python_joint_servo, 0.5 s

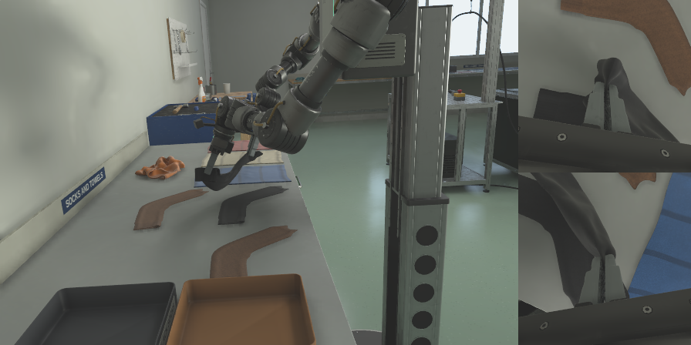R joints 27 71 -68 124 -33 -34 78, 370 -344 959, 36 25 -90, 56 -83 0, 4. L joints 32 -12 -63 75 -4 -89 69, 504 -122 962, 43 1 -90, 3 -100 1, 4. Torso joints 941. Base. Camera 338 1214 1321, 0 -96 -27, -100 1 -5
right.servo_j([0.474, 1.245, -1.184, 2.158, -0.580, -0.586, 1.363])
right.gripper.move(0.004)
left.servo_j([0.562, -0.210, -1.091, 1.313, -0.070, -1.560, 1.204])
left.gripper.move(0.004)
torso.move(0.941)
base.move(0.000, 0.000, 0.000)

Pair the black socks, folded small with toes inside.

right.servo_j([0.434, 1.183, -1.264, 2.138, -0.502, -0.681, 1.321])
right.gripper.move(0.000)
left.servo_j([0.501, -0.162, -1.118, 1.327, -0.061, -1.521, 1.214])
left.gripper.move(0.000)
